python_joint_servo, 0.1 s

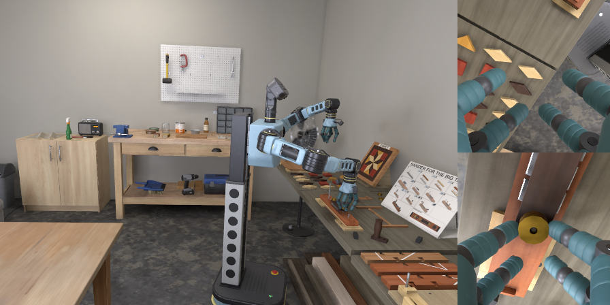R joints 80 40 -94 96 -99 81 -160, 484 -153 73, 0 0 -100, 80 61 0, 22, tips 19 -19 131, 19 19 132, -19 18 131, -19 -18 131. L joints 121 63 -92 113 114 -107 100, 393 250 347, 0 -1 -100, -69 -73 0, 48, tips 19 32 131, 19 -32 131, -19 -13 131, -19 13 131. Torso joints 680. Base. Camera 236 -1767 660, -22 95 -21, 97 23 4
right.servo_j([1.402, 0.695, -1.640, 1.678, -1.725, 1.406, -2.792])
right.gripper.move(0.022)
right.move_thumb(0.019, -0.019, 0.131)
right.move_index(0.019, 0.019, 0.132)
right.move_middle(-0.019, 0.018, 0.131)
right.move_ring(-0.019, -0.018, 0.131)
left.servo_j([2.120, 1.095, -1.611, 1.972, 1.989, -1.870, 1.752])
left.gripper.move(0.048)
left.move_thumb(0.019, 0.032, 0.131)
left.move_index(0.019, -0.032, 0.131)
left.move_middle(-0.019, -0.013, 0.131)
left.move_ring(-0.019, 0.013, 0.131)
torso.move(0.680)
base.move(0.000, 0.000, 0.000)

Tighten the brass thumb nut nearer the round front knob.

right.servo_j([1.402, 0.694, -1.640, 1.678, -1.725, 1.406, -2.792])
right.gripper.move(0.023)
right.move_thumb(0.019, -0.021, 0.131)
right.move_index(0.019, 0.019, 0.130)
right.move_middle(-0.019, 0.014, 0.131)
right.move_ring(-0.019, -0.014, 0.131)
left.move_ring(-0.019, 0.013, 0.130)
